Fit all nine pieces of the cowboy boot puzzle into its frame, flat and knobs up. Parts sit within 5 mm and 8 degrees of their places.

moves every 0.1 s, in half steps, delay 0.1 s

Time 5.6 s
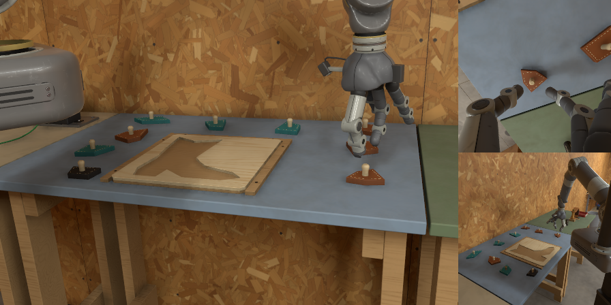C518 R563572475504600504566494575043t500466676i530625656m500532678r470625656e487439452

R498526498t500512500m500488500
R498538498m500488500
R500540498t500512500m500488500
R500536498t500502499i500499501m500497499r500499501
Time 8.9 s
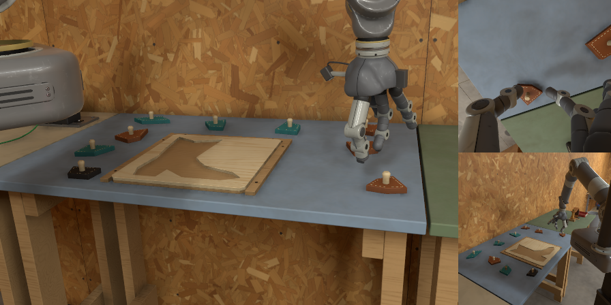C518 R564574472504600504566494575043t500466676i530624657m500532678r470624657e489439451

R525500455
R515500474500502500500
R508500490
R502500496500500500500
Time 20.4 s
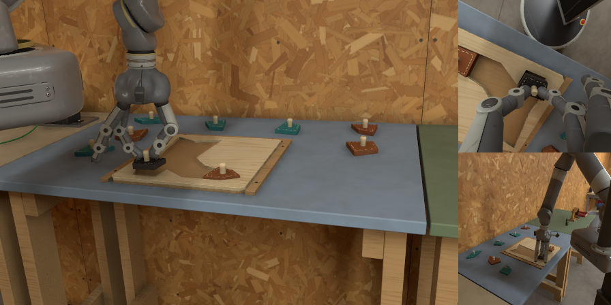C518 R450577493494600500400494494010t500481675i530597676m500515677r470597676e452415458

R500500500
hold
hold
R500504500
R500508500
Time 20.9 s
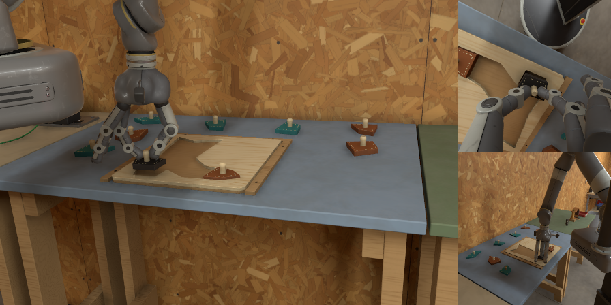C518 R450577493494600500400494495010t500481675i530596676m500515677r470596676e452415459

R500514500
R500518500
R500516500
R500510500
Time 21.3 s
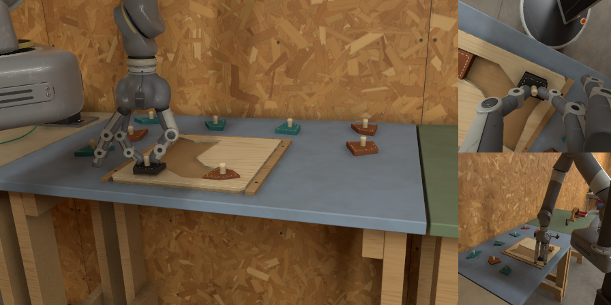C518 R450580493494600500400494495010t500481675i530596676m500515677r470596676e453418461

R498506498
R498504498
hold
hold
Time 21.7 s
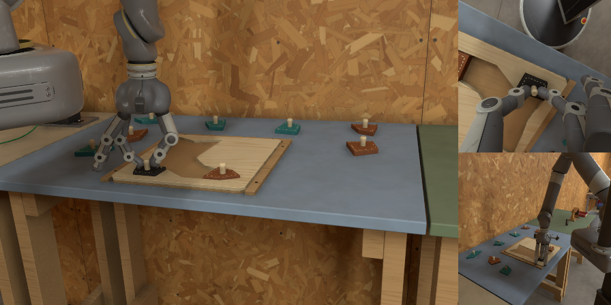C518 R450582493494600500400494495010t500481675i530596676m500515677r470596676e453419463

Rt500505499i500499500m500493498r500499500
Rt500502499m500498499
Rt500499500i500501500m500501500r500501500
Rt500498500i500501500m500502500r500501500
Rt500496500m500503500
Rt500496500m500504500
Ri500502499m500504500r500502499
R500498500t500497500i500515492m500504500r500515492
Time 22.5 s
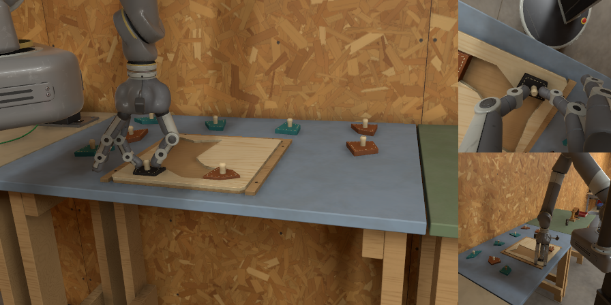C518 R450582493494600500400494495017t500478675i530596676m500518677r470596676e453419463

R500490500t500489500i500520487m500512500r500520487
R500480500i500519487r500519487
R500462500t500492501i500512491r500512491
R498448504500502502500i500510492m500504501r500510492
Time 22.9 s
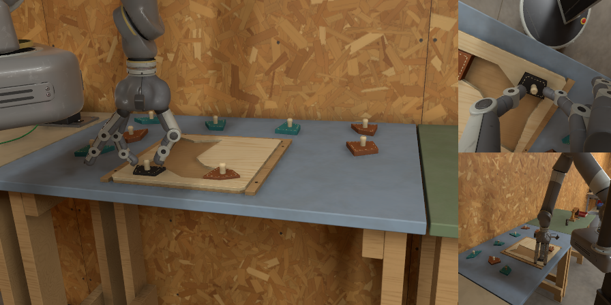C518 R450580493494600500400494495035t500470675i530614665m500528677r470614665e452417461

R493458524500512502500
R487478548500524500500t500499500
R476492585500540500500i500502498r500502498
R465498613498556500500
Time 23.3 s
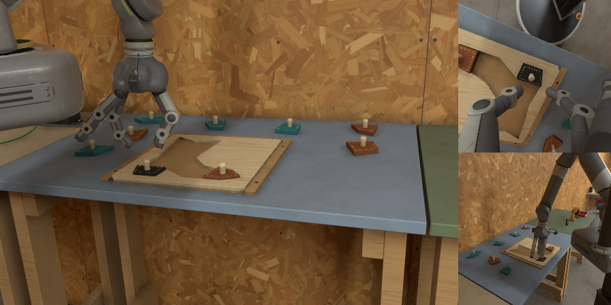C518 R449572497494600501400494501043t500466676i530623658m500532678r470623658e450413456

R461500627498562500500
R459500633500564500500
R459498635502566500500e435540563
R459498635502566500500
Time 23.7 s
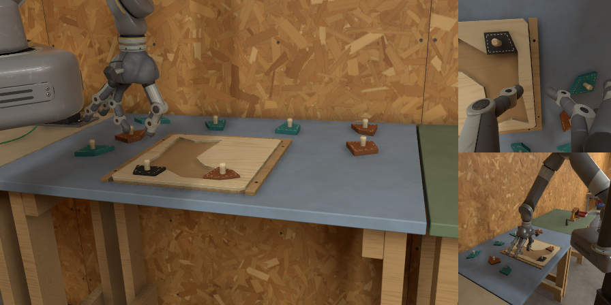C518 R440571526495600503413494548043t500466676i530624657m500533678r470624657e440419469

R459500635502566500500
R461502633502564500500
R465506621502558500500
R468510601502548500500
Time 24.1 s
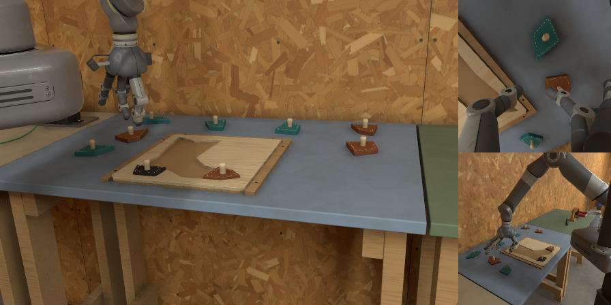C518 R431571555496600505448494585043t500466676i530624657m500533678r470624657e425432483

R481512566502532498500
R493510534502516498500
R500504512502506500500
R502500504
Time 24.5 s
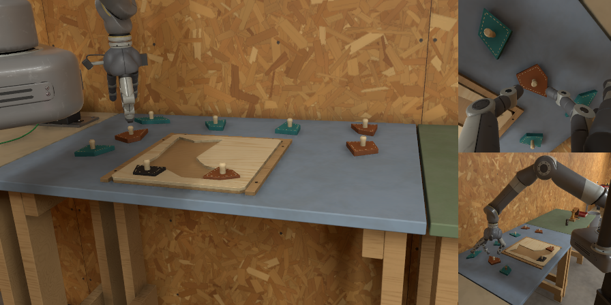C518 R425573571499600505472495596043t500466676i530624657m500533678r470624657e418443490

R502500500502500500500
hold
R502502498t500504500m500496500
R502510498t500512500m500488500
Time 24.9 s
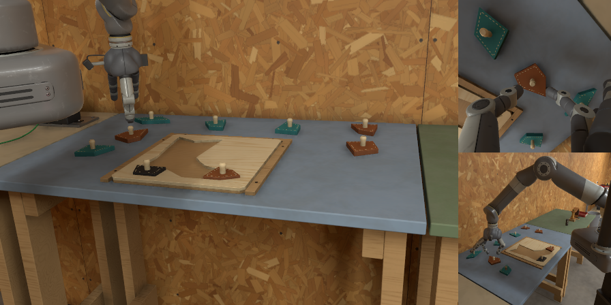C518 R425574572498600506473494596043t500466676i530624657m500533678r470624657e418443491

R500520498t500512500m500487500
R500530500t500512500m500487500
R502536500t500503499i500500501m500496498r500500501
R502532500t500506498i500496504m500492497r500496504
